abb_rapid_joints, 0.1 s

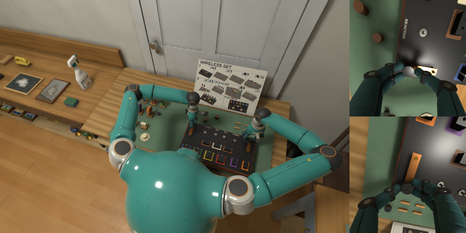R joints 92 76 -89 110 -86 72 123, 438 -273 100, -1 1 -100, -33 94 1, 21, tips 0 -22 145, 12 16 146, -12 16 146. L joints 94 44 -80 103 -91 81 -94, 436 63 103, 0 0 -100, -99 -13 0, 20, tips 0 22 145, 12 -16 147, -12 -14 146. Torso joints 470. Base. Camera -171 -143 1118, 50 27 -82, 36 -93 -8
T_ROB_R: MoveAbsJ [92.3,75.8,-89.4,110.0,-85.6,71.6,123.3], vmax, fine, tool0;
T_ROB_R: g_MoveTo 20.8;
T_ROB_R: Set_thumb [0.0,-22.1,144.8];
T_ROB_R: Set_index [11.5,15.9,146.4];
T_ROB_R: Set_middle [-11.5,15.7,146.3];
T_ROB_L: MoveAbsJ [94.2,44.4,-80.4,102.8,-91.0,81.2,-94.5], vmax, fine, tool0;
T_ROB_L: g_MoveTo 20.4;
T_ROB_L: Set_thumb [0.0,22.2,145.2];
T_ROB_L: Set_index [11.5,-16.3,146.6];
T_ROB_L: Set_middle [-11.5,-14.2,146.1];
Set_torso [470.5];
Set_base [0.0,0.0,0.0];

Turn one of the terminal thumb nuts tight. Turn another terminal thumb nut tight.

T_ROB_R: MoveAbsJ [93.8,76.7,-88.2,110.0,-83.8,73.7,121.1], vmax, fine, tool0;
T_ROB_R: g_MoveTo 34.1;
T_ROB_R: Set_thumb [0.0,-30.1,144.8];
T_ROB_R: Set_index [11.5,26.9,146.4];
T_ROB_R: Set_middle [-11.5,25.7,146.3];
T_ROB_L: MoveAbsJ [95.7,45.2,-79.2,103.3,-89.2,82.7,-94.7], vmax, fine, tool0;
T_ROB_L: g_MoveTo 33.7;
T_ROB_L: Set_thumb [0.0,30.2,145.2];
T_ROB_L: Set_index [11.5,-26.4,146.6];
T_ROB_L: Set_middle [-11.5,-26.2,146.1];
Set_base [0.0,-0.1,0.0];
